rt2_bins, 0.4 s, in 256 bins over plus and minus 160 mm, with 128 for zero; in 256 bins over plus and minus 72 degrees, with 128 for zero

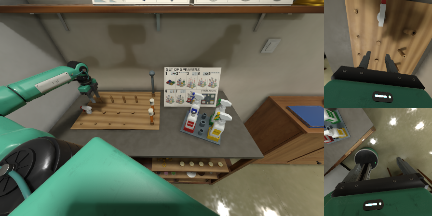R 451 -365 1294, 0 0 -100, 0 -100 0, 110. L 387 693 1015, 0 -1 -100, 91 41 0, 44. Base. Head 29 46. Camera 123 41 1489, 61 34 -72, 49 -87 0

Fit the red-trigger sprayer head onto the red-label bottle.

0 128 128 128 128 128 128 0 99 187 114 128 128 133 152 128 128 128 128 128
